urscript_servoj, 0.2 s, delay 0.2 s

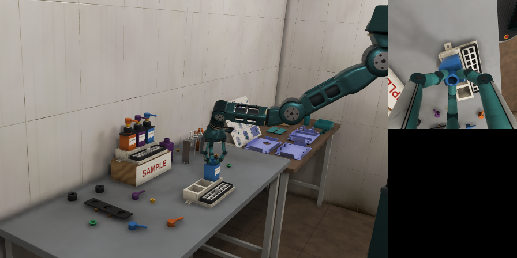R joints -40 46 46 -37 -76 -109, 551 311 125, 0 0 -100, -90 44 0, 20, tips 0 -18 152, 15 9 152, -17 10 151. Torso joints 811. Base. Camera -630 1333 702, 76 -59 -28, -60 -80 6
servoj([-0.6979, 0.8007, 0.7963, -0.6515, -1.3282, -1.9091])
rq_move(220)
set_thumb([0.000, -0.018, 0.152])
set_index([0.015, 0.009, 0.152])
set_middle([-0.017, 0.010, 0.151])
set_torso([0.811])
set_base([0.000, 0.000, 0.0000])

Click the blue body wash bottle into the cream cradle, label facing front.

servoj([-0.6958, 0.8231, 0.7063, -0.6586, -1.2790, -1.8727])
rq_move(223)
set_thumb([0.000, 0.010, 0.135])
set_index([-0.020, -0.012, 0.123])
set_middle([0.017, -0.010, 0.125])
set_base([0.000, 0.000, -0.0003])
